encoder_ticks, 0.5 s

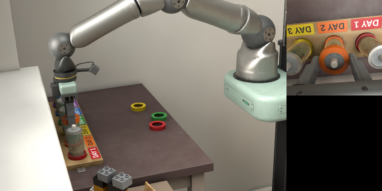R joints -14 59 -12 54 11 67 4, 724 104 105, 0 0 -100, 0 100 0, 54. Torso joints 480. Camera 842 1422 659, -24 -90 -36, -96 28 -5
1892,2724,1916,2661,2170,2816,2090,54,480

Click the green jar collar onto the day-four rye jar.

1892,2725,1917,2662,2170,2814,2090,65,480
